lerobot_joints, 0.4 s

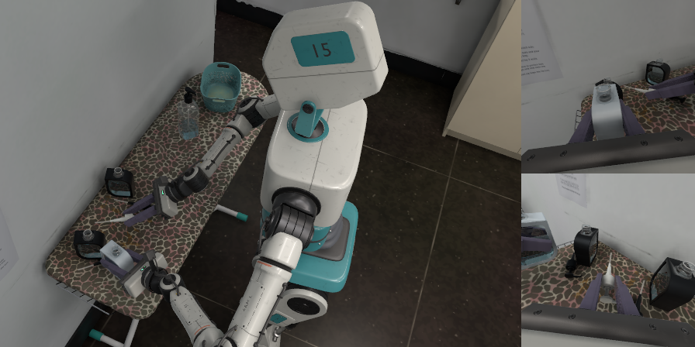R joints 43 16 -84 87 -5 -48 -111, 545 71 754, 72 39 -57, 47 -88 -1, 29. L joints 14 63 -56 110 -35 -21 -88, 520 238 802, 85 -34 -40, -38 -93 0, 45. Torso joints 361. Base. Camera 48 920 2207, 8 -62 -78, -96 -25 10
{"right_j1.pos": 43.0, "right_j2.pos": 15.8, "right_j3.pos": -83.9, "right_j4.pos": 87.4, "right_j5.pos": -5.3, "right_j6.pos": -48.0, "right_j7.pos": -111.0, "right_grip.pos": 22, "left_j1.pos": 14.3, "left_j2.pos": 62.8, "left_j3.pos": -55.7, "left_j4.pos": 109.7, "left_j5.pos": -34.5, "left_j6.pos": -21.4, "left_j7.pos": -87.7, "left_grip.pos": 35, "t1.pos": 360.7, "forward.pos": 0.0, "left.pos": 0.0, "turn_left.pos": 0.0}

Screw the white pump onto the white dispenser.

{"right_j1.pos": 44.4, "right_j2.pos": 22.9, "right_j3.pos": -76.7, "right_j4.pos": 102.8, "right_j5.pos": 6.7, "right_j6.pos": -53.9, "right_j7.pos": -106.7, "right_grip.pos": 0, "left_j1.pos": 14.3, "left_j2.pos": 62.8, "left_j3.pos": -55.7, "left_j4.pos": 109.8, "left_j5.pos": -34.4, "left_j6.pos": -21.4, "left_j7.pos": -87.7, "left_grip.pos": 27, "t1.pos": 360.7, "forward.pos": 0.0, "left.pos": 0.0, "turn_left.pos": 0.0}
